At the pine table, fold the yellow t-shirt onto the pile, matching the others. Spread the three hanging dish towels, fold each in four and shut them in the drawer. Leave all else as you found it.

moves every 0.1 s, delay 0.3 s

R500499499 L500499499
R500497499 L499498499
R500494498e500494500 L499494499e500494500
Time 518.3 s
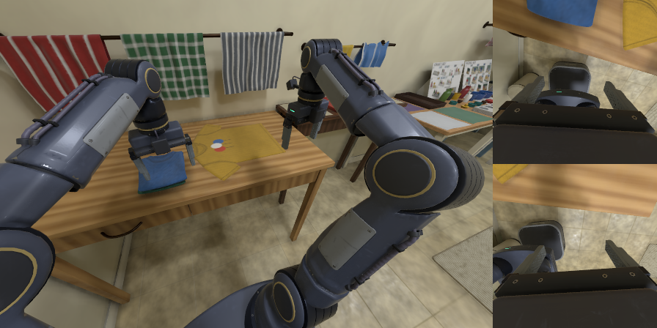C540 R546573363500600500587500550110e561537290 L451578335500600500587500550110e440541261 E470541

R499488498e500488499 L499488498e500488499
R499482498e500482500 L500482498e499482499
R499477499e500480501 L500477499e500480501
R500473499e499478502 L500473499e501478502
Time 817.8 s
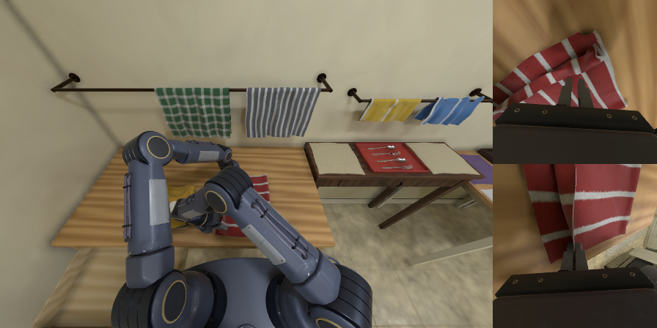C548 R480688318559581499581441500002e494581302 L486682377515599504559488580011e440575326 E500549

L505502486498486503500
L506502486498486503500
L505502486498486503500
L505502486499486503495
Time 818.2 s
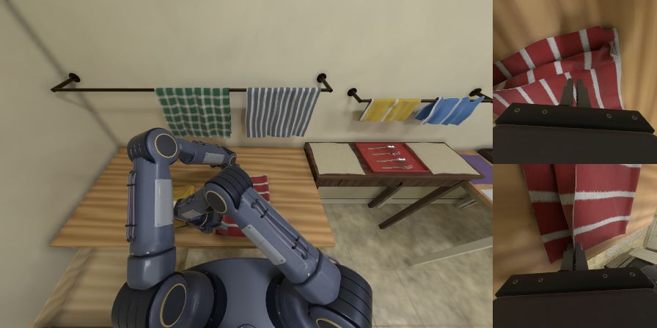C548 R480688318559581499581441500002e494581302 L488683371509599504540493591005e446571325 E500549

L504503487498486503500e512497498
L504503487498486503500e511499499
L503504487498486503500
L502505488499486503500
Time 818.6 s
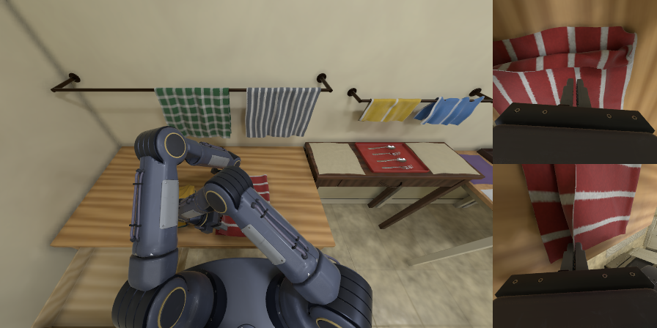C548 R480688318559581499581441500002e494581302 L490684366505600503521496598005e452568324 E500549

L499509490499491502500
L497512492499496501500
L496512494
L496510496
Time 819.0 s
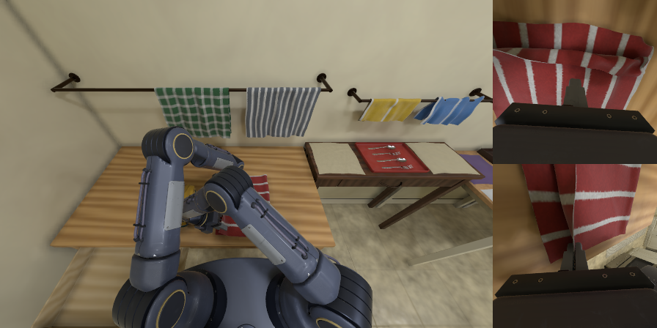C548 R480688318559581499581441500002e494581302 L491686361500600501502499600000e457567323 E500549

L496505498
L495501499
L493499499
L490499499
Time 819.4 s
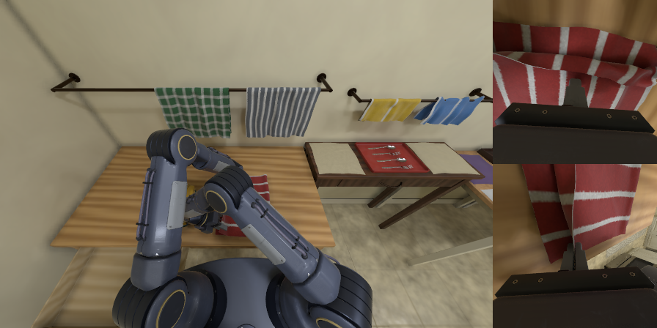C548 R480688318559581499581441500002e494581302 L489691359500600500500500600000e459569324 E500549

L489499499
L488499499
L488499499
L488499500
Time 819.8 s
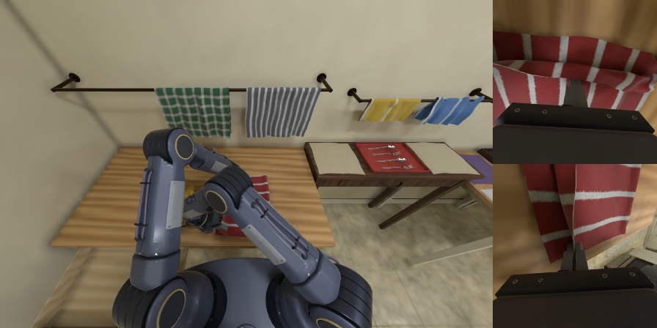C548 R480688318559581500581441500002e494581302 L486691359500600500500500600000e457568324 E500549

L487499501
L486499502
L486499503
L488499503
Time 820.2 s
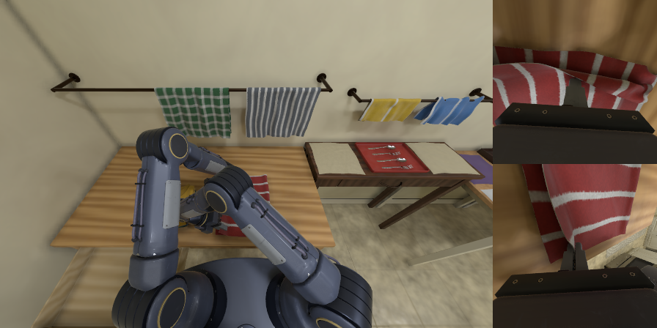C548 R480688318559581500581441500002e494581302 L480691360500600500500500600000e454568324 E500549

L492499505
L496499506
L498499507
L500499508
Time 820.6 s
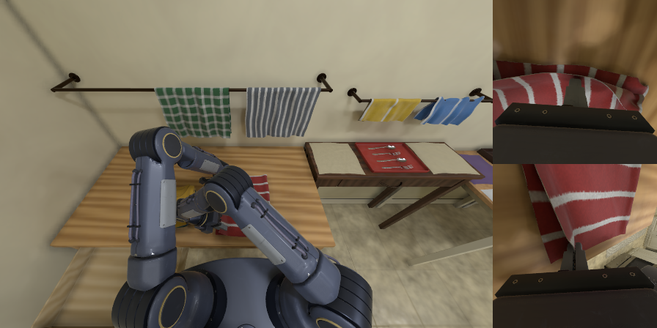C548 R480688318559581500581441500002e494581302 L474691361500600500500500600000e450568323 E500549

L500499510
L501499512e496508505
L500499512
L500499512
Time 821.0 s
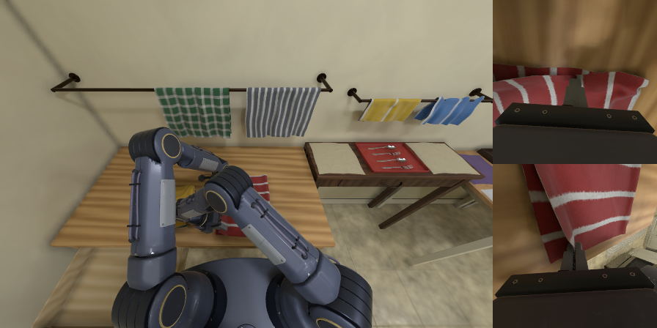C548 R480688318559581500581441500002e494581302 L473690365500600500500500600000e448569324 E500549

L501499509
L501499506
L501499503
hold
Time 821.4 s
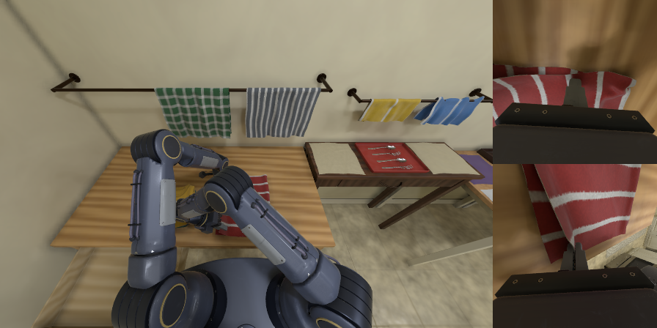C548 R480688318559581500581441500002e494581302 L473691370500600500500500600000e447572326 E500549

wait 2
R501499499501500500510
R501499499501500500507 L500498499500500500510
L500496499500500500507
R501499499500500500512 L501495499500500500509
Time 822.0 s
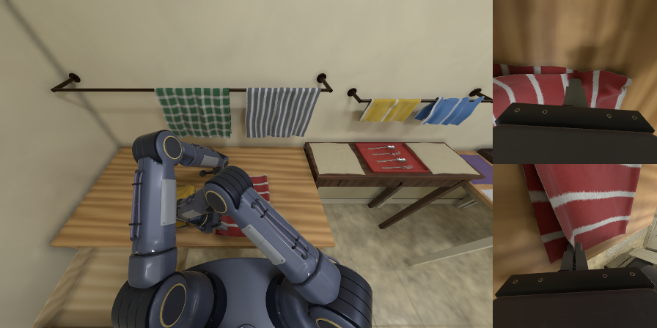C548 R480688318559581499581441500002e494581302 L473691371500600500500500600000e447573326 E500549

L501495499
R500499499500500501506 L501495499
L501496499500500500503
R500499499500500500500 L501496499500500500504
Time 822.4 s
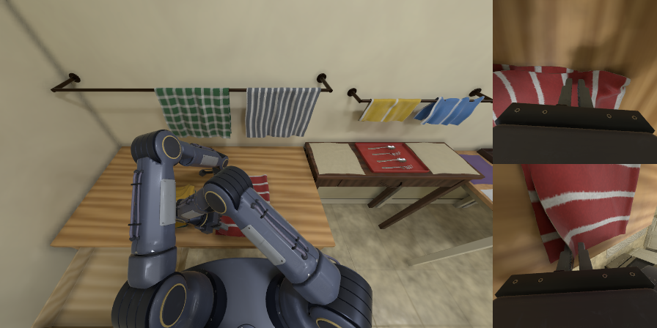C548 R480688318559581500581441500012e494581302 L473690371500600500500500600010e447572326 E500549

L501497499
R500499499500500500503 L501497499501500500505
R495496499 L501496499
R489491499500500501500 L501494499500500500510
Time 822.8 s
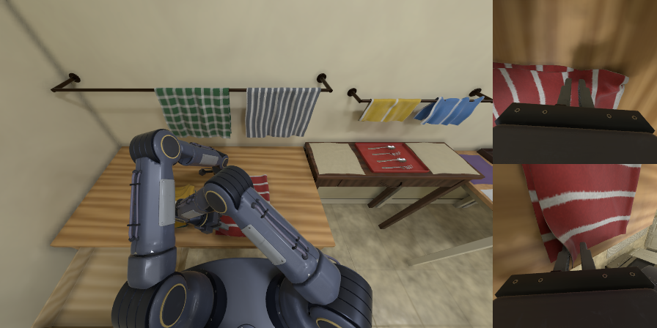C548 R480688318559581500581441500018e494581302 L473688371500600500500500600012e447571325 E500549

R485487499500500502500 L501492499
R484484500500500504505 L501491499500500500508
R490481499498499506500 L501492498
R497479498496498509503 L500494496500500501506
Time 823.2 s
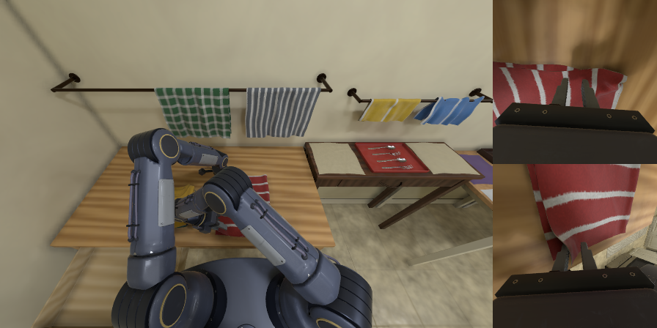C548 R478687318559581500581441500021e493581301 L473687371500600500500500600027e447570325 E500549

R503480497494498511500 L499495494
R506481496493498512500 L498495492500500500504
R508484496493496512500 L497497492
R510489498494494511503 L498499492
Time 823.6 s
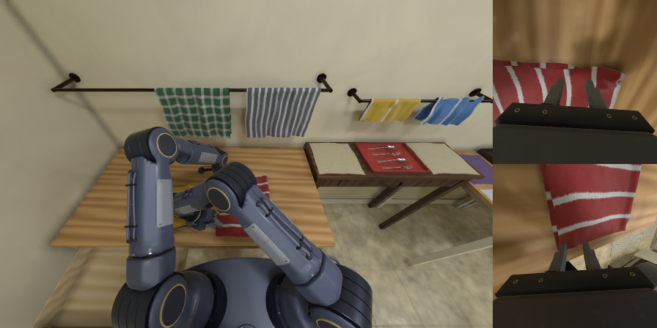C548 R473679317552586498586448502029e497575301 L473684371500600500500500600041e447568324 E500549

R513493500495492510500 L499499493
R516495501496490508500 L500499494
R519496502496488507500e528490511 L499499495
R521496503496487507503 L499499495
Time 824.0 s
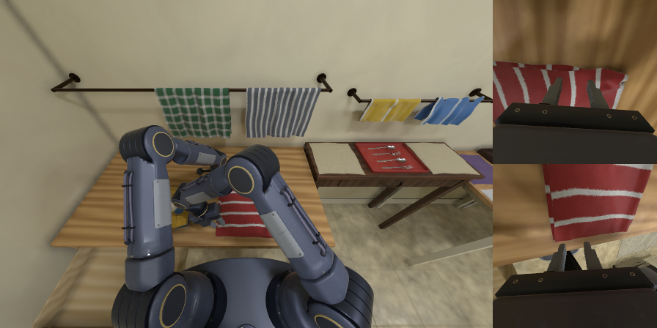C548 R476673316537593492593464512032e509565305 L472683368500600500500500600045e445566322 E500549

R524497504496488507500 L500499495
R527497505496488508500 L500499495
R528497506496488508500 L500499495
R527497506496488507503 L500499496
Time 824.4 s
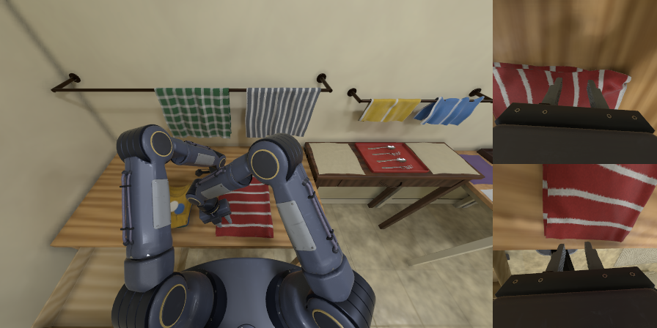C548 R483672318528596492593475529035e520560309 L471683366500600500500500600045e445565321 E500549

R527498507496488507500 L500499496
R527499507496488507500 L500499496
R525499507496488507500 L500500495
R522499508496488507503 L499499495
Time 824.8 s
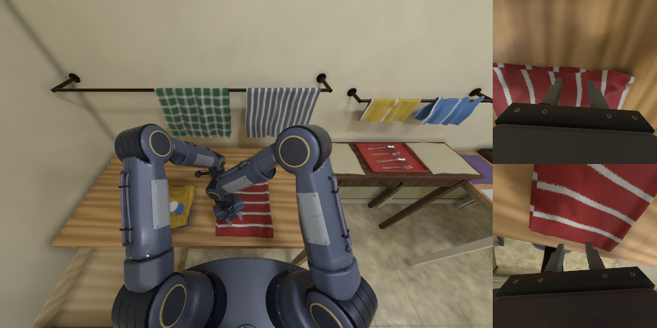C548 R493671320519598490588488546038e534556312 L471683364500600500500500600045e445564321 E500549

R521499508498487506500 L499499495
R520500510500486504500 L499499495
R519501511501486503500 L500500495
R518501512501486502500 L500500495
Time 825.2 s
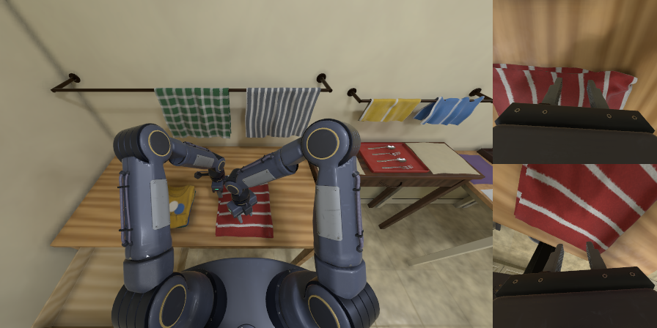C548 R504671324510599487579500561041e548556314 L471683363500600500500500600045e445564320 E500549

R519502514502486502500 L500500495
R519502516502486502500 L499499495
R518503517502486503500 L499499495
R517504518502485503503 L499500495
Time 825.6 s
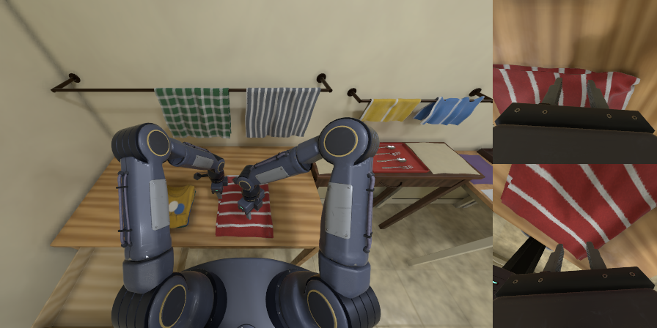C548 R512671329508599489566503575041e557556315 L470683361500600500500500600045e445563319 E500549

R517505518502486502500 L499500496
R517506519503486502500 L499500496
R515507518503486502500 L499500495
R514507517502486502500e517512505 L500501495
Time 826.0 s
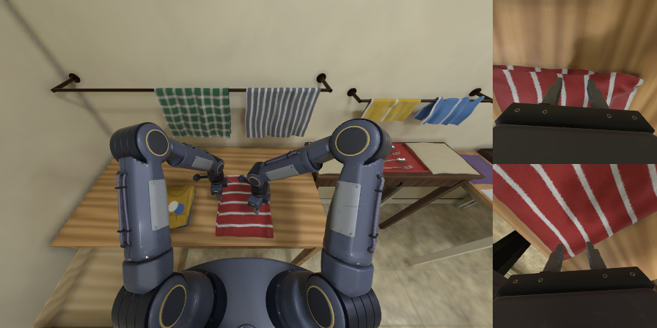C548 R519672336505600493548503587041e564558315 L470683359500600500500500600045e444562319 E500549

R512507517502486503500 L500501495
R511508517502486503500 L499501495
R509510516502486502500 L499500495
R508512515502486501500 L499502495
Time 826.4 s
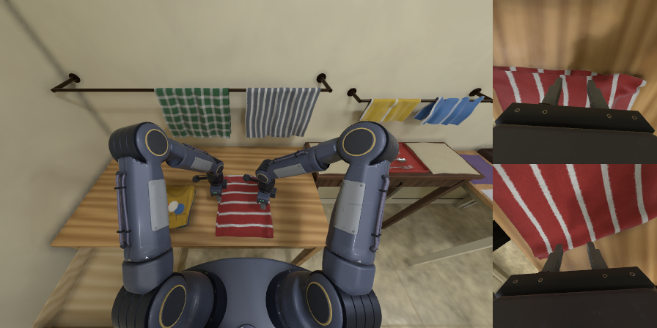C548 R525675343504600497532502595044e570561317 L470684358500600500500500600045e444562318 E500549

R505515512501489501500 L499504495
R504517510500492501500 L498505495
R502516507500495500500 L499505496
R502512505501497500500 L499504497
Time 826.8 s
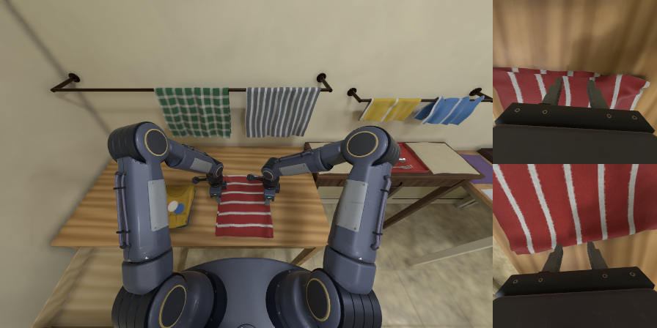C548 R529679351501600500509500600044e575566319 L469684356500600500500500600045e444561318 E500549

R501506502501498500500
R501501500
hold
hold
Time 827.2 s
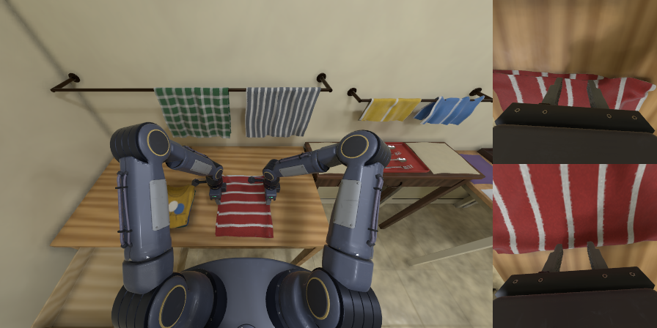C548 R530685354500600500501500600044e576571323 L469686355500600500500500600045e445562319 E500549

hold
hold
R499499499 L499500499
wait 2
R499500500 L500499499
hold
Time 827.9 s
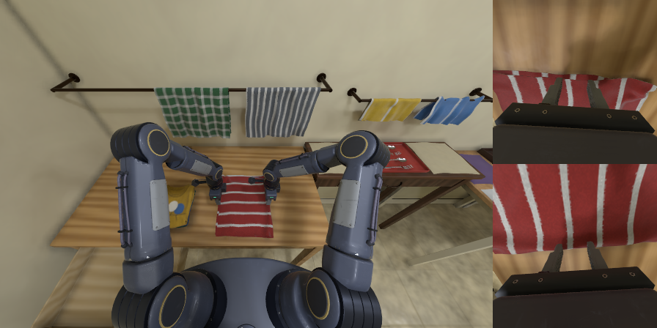C548 R530686355500600500500500600044e576572323 L469686355500600500500500600045e445562319 E500549

hold
R501500498500500501500 L500500499500500499500
R501500498500500503500 L499501500500500497500
R501501499500500505500 L499502500500500495500
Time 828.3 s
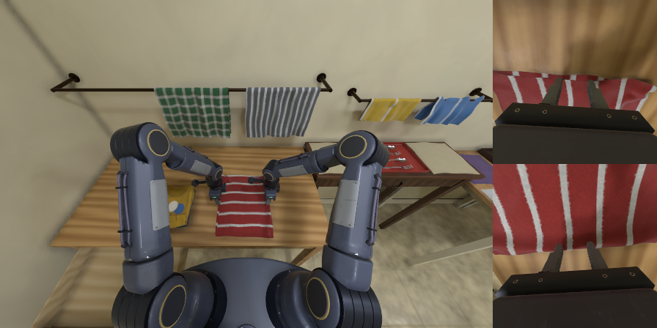C548 R530686355500600500500500600044e575572323 L468687355500600500500500600045e445562319 E500549

R501502499500500506500 L499503499500500493500
R502502499500500506500 L499504499500500492500e475509502
R502502499500500506500 L499504499500500491500e473510501
R502502499500500506500 L499503500500500492500e477510501
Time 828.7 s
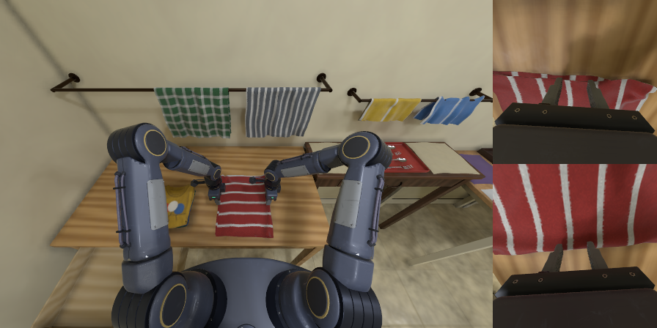C548 R530687355496600500500500600044e578572323 L468687355504600500500500600045e442563319 E500549

R501503498500500506500 L499503499500500493500
R501502499500500505500 L499502499501500495500
R501502499500500503500 L500502499501500497500
R501503499 L500503500500500498500
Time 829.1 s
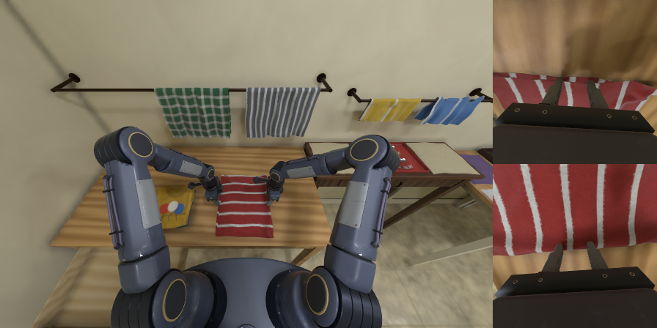C548 R531688355488599500500500600044e584575322 L468689355515599500500500600045e432566319 E500549

R499506498 L500505499
R499508499 L500507499
R500508499 L500506499
L500503499
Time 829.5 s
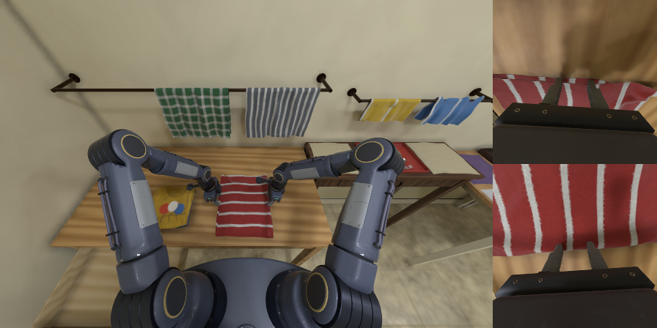C548 R532689355483599500500500600044e587576321 L468690355520598500500500600045e428569319 E500549

L500502499
hold
R500501499500500500493 L500502499500500500492
hold
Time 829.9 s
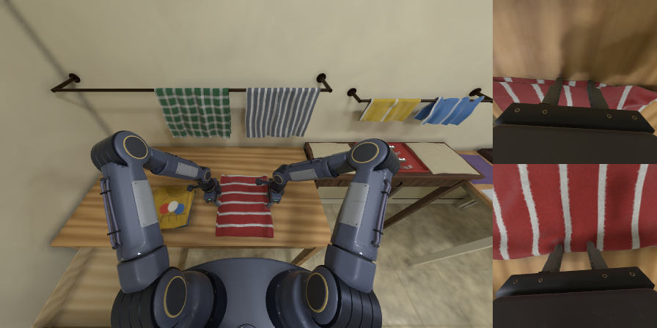C548 R531692354483599500500500600044e586578323 L468692355521598500500500600045e428570320 E500549

hold
R500501499500500500504
hold
hold
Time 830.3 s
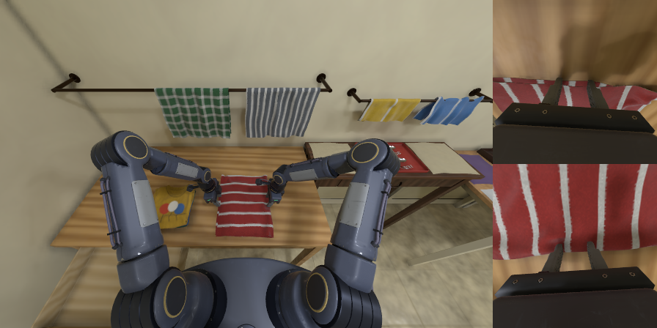C548 R531692355483599500500500600044e586578323 L468692355521598501500499600045e428570321 E500549

R500501499500500500494 L500502498499500500493
hold
R500501499500500500493
hold
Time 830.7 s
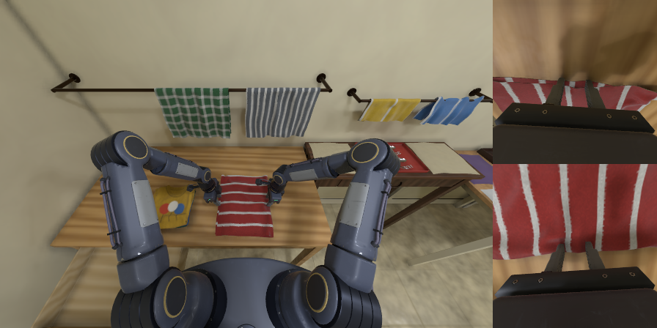C548 R531692355483599500500500600038e586578323 L468692356521598501500499600031e428570320 E500549

R501501499499500500493 L500502498499500500494
hold
hold
R500501498
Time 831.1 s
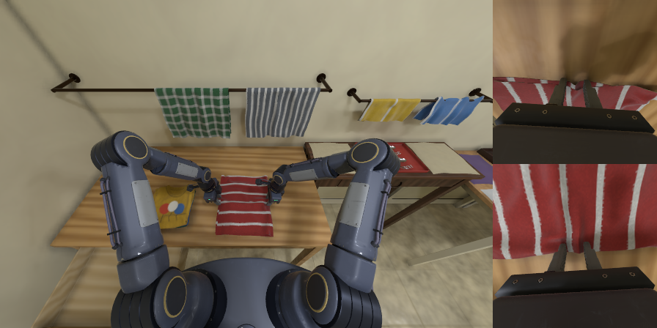C548 R531692355483598501500499600025e586578323 L468692356521598501500499600025e428570320 E500549

R500501498500500500494 L500502497499500501493
hold
hold
hold
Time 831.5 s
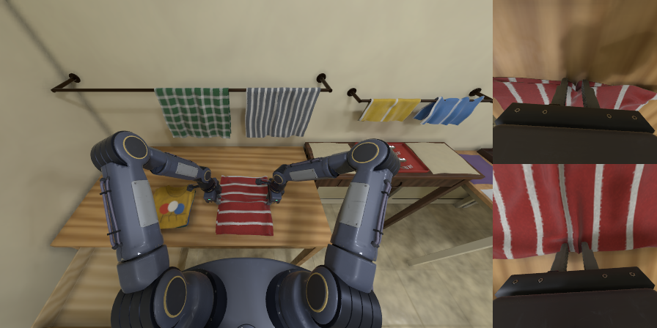C548 R531692355483598500500500600019e586578323 L468692356521598501500499600019e428570320 E500549

R500501499500500500493 L500502498499499500493
hold
L499502498500500500500
hold
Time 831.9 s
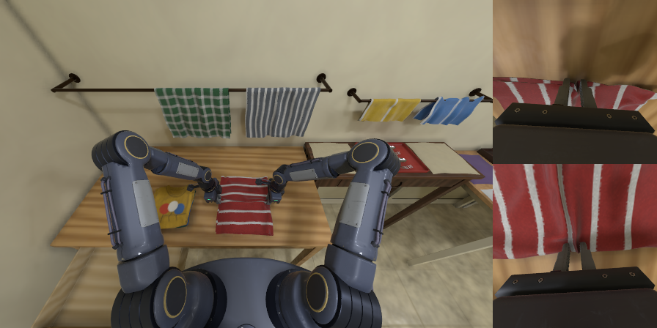C548 R531692355483598500500500600012e586578323 L468692355521598500500499600012e428570321 E500549

hold
L500502498499500500500
R501501498500500500496 L500502498499500500496
hold
hold
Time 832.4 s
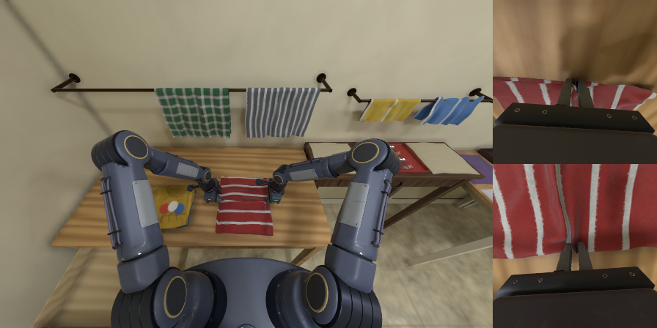C548 R531692355483598500500500600012e586578323 L468692356521598501500499600012e428570320 E500549

hold
hold
hold
hold
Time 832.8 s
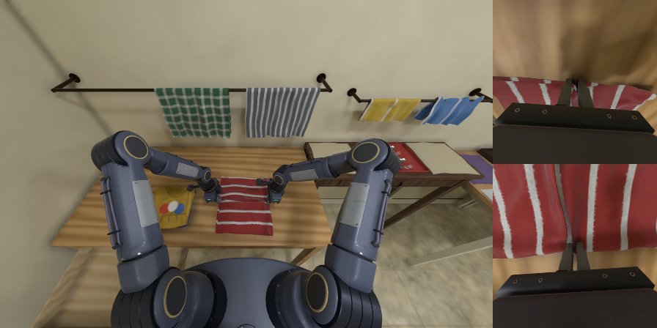C548 R531692355482598501500499600006e586578323 L468692356521598500500499600011e428570320 E500549

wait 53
R500500498
L499501498
R500499499
L500500498
R500497499 L500498498
R500494499 L500496498500500500495
R500491499 L500492499
R500489499 L500489499
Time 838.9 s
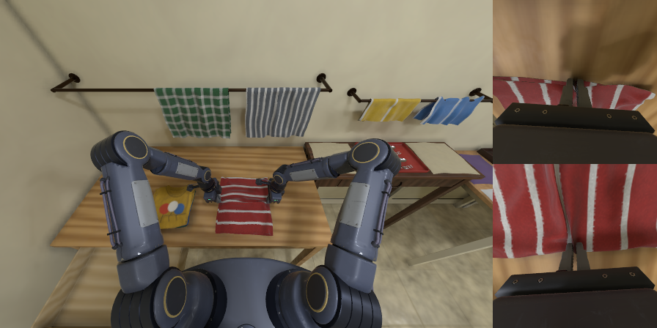C548 R531692355483598500500500600006e586578322 L468692355521598500500500600006e428570320 E500549

R500488499 L500487499
R500487499 L500487499
R500487499 L500487499
R500487499 L500487499
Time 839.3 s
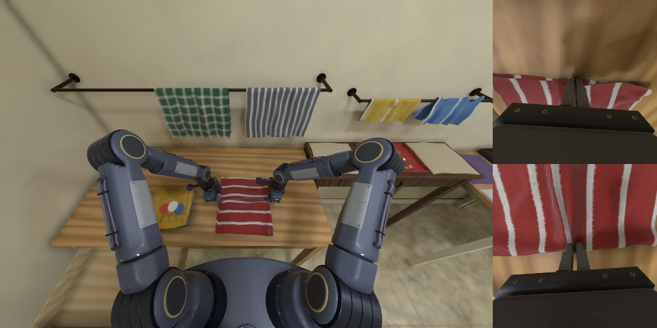C548 R532689354483598500500500600006e587576321 L468690355521598500500500600002e428568319 E500549

R500486499 L500486499
R500486499 L500487499e496495494
R500487499 L500487499e496495494
R500487499 L499487499e497495494
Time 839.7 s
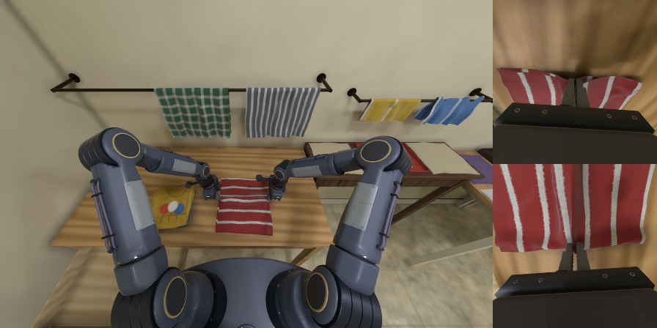C548 R531684354482598500500500600006e587573319 L468684355521598500500500600002e427565316 E500549

R500488499 L500487500e499494495
R500490499 L500489499e499496496
R500492499 L500492500
R500494499 L500495499
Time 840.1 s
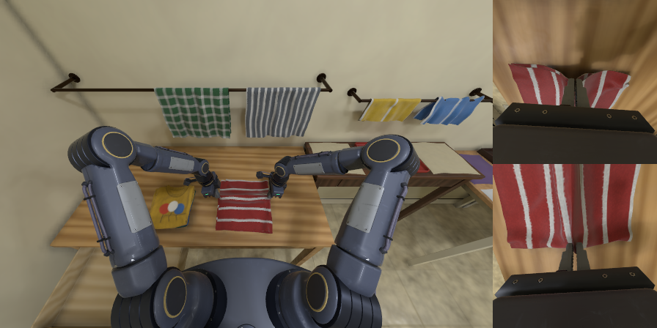C548 R532678354483598500500500600006e588570316 L468679355521598500500500600002e426562313 E500549

R500497499 L500497499
hold
hold
hold
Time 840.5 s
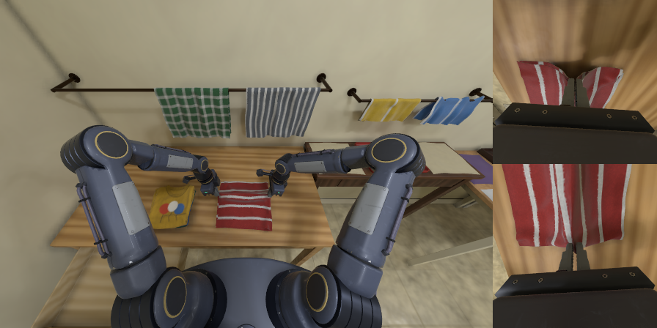C548 R531675354483598500500500600006e589568315 L468676355521598500500500600002e426560312 E500549

hold
R500499499
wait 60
R500495499 L500495499
R500491499 L500490499
R500486499 L500485499
R500482499 L500481499
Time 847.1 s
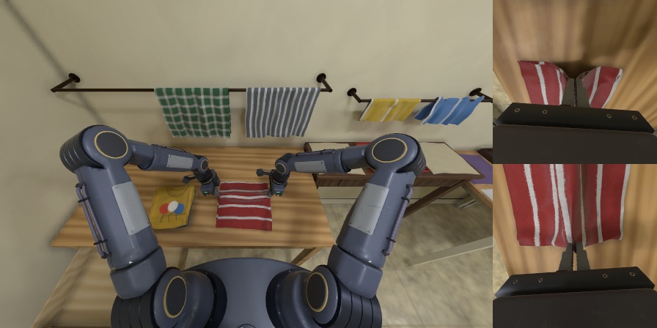C548 R531675354483598500500500600006e589568315 L468675355521598500500500600002e426560311 E500549

R500479499 L500479499
R500477500 L500477499
R500477500 L500477499
R500477500e504494492 L500477499
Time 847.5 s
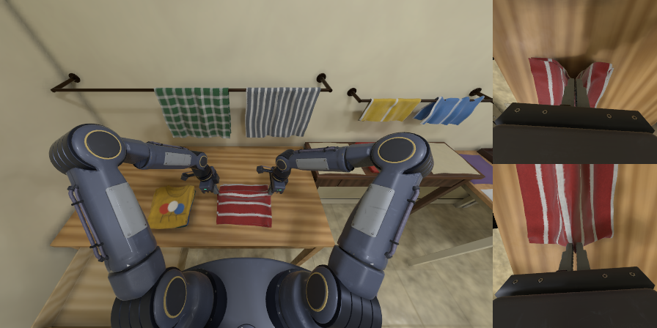C548 R531669354482598500500500600006e589565313 L468669355521598500500500600002e425557308 E500549

R500477499 L500477499
R500478499 L500477499
R500478499 L500477499
R500478499 L500478499
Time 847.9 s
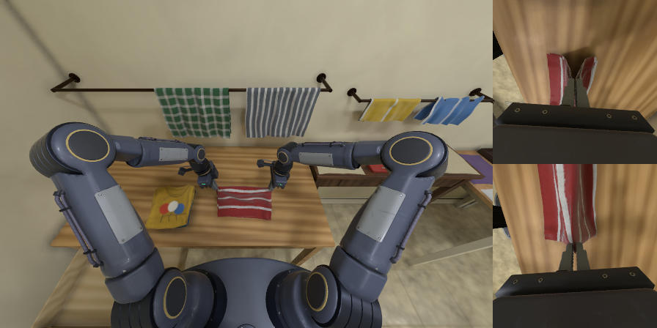C548 R532660355483598500500500600006e590561309 L468660355521598500500500600002e425552304 E500549

R500477499 L500478499
R499478499 L500478498
R498478499501501500500 L498478499501499500500
R496478499502501500500 L496478499502499500500
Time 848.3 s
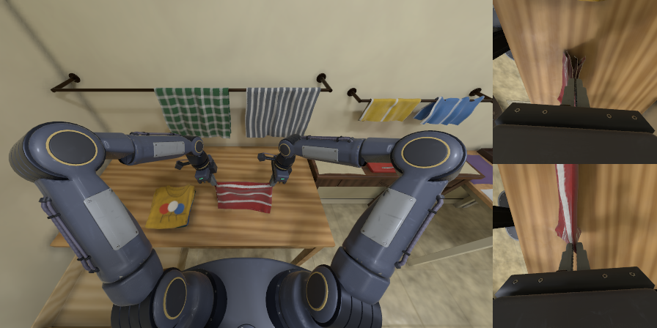C548 R532651355482598500500500600006e591558305 L468651355521598500500500600002e425549299 E500549

R494478499502500500500 L494478499502500500500e495494487
R492479499502500500500 L492478499502500500500e494495487
R492481499 L491481499502500500500
R492483499502500500500 L492483499502499500500
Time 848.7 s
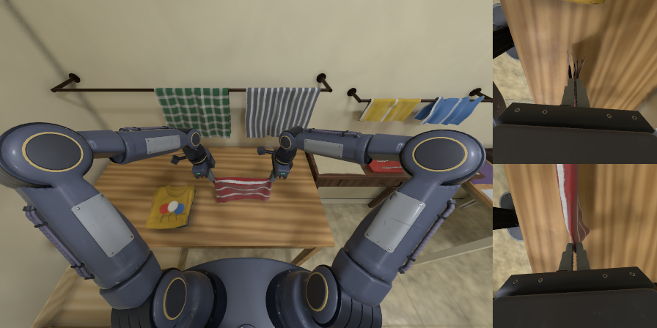C548 R530642355482598502501498600006e590554301 L467642355521598502500498600002e425545293 E500549

R494486499 L495487499
R496491499 L497491499501500500500
R498495499 L498495499
hold
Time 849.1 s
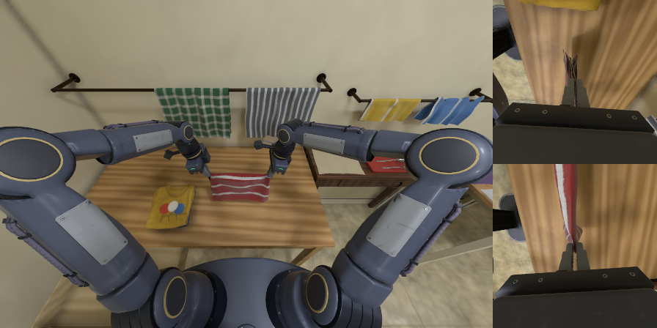C548 R527634355483598505500495600006e588551298 L463634355521598505499495600002e423543288 E500549

hold
hold
hold
hold
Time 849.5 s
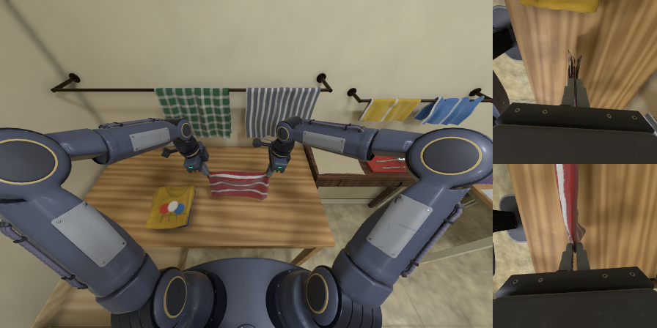C548 R526633355482598505501495600006e588550298 L463633355521598505499495600002e423542286 E500549

R501500499
hold
hold
hold
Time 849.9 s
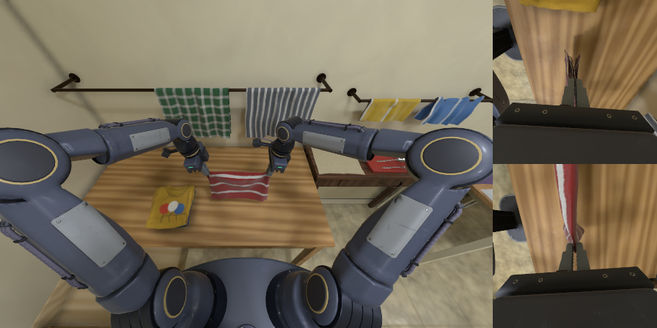C548 R526633355482598505501495600006e588550298 L463633355521598505499495600002e423542286 E500549

hold
hold
hold
hold
